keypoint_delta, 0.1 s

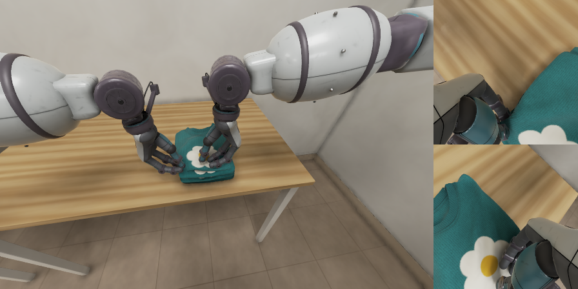R -27 350 320, -59 78 -20, 74 62 26, 14, tips 21 41 153, 30 75 155, 6 75 155. L -118 363 311, 71 71 -2, 71 -71 -2, 0, tips 17 -56 150, 30 -69 156, 5 -65 153. Base. Head -10 42. Camera 1249, 0 67 74, 100 0 0

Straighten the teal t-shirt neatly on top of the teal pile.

R500501500496497499502502501t500500500i500500500m500502501 L498499499503497500497503500t506511503i499500499m500496501
